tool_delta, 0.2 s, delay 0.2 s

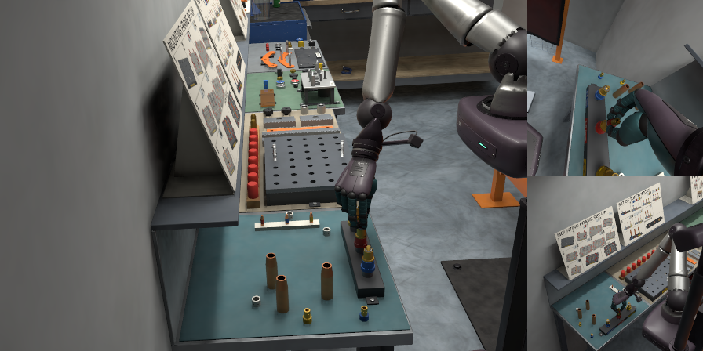R 181 646 1051, 1 100 -1, -48 0 -88, 9, tips 15 33 124, 24 56 125, 7 59 126, -9 40 60, -21 40 54. Base. Camera 753, -3 45 89, 100 6 0

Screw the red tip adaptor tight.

R500499500499499613491t503518494i498493498m499491495r500501498l500502497 B500500500
